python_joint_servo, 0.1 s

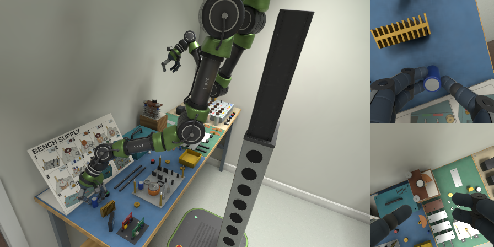R joints 17 12 128 47 -110 110, 532 -268 1244, 37 -4 -93, -27 -96 -6, 52, tips 0 -36 132, 12 34 133, -12 34 133. L joints 29 2 72 -30 -42 -132, 437 458 838, 0 0 -100, 50 87 0, 18, tips 0 20 145, 12 -15 147, -12 -15 147. Torso joints 828. Base. Camera -131 866 1556, 36 -81 -46, -89 -45 9
right.servo_j([0.296, 0.204, 2.237, 0.827, -1.915, 1.924])
right.gripper.move(0.052)
right.move_thumb(0.000, -0.036, 0.132)
right.move_index(0.012, 0.034, 0.133)
right.move_middle(-0.012, 0.034, 0.133)
left.servo_j([0.503, 0.026, 1.254, -0.524, -0.726, -2.296])
left.gripper.move(0.018)
left.move_thumb(0.000, 0.020, 0.145)
left.move_index(0.012, -0.015, 0.147)
left.move_middle(-0.012, -0.015, 0.147)
torso.move(0.828)
base.move(0.000, 0.000, 0.000)

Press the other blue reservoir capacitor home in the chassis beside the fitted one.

right.gripper.move(0.053)
right.move_index(0.012, 0.035, 0.134)
right.move_middle(-0.012, 0.034, 0.134)
left.gripper.move(0.000)
left.move_thumb(0.000, -0.006, 0.132)
left.move_index(0.012, 0.003, 0.138)
left.move_middle(-0.012, 0.004, 0.138)
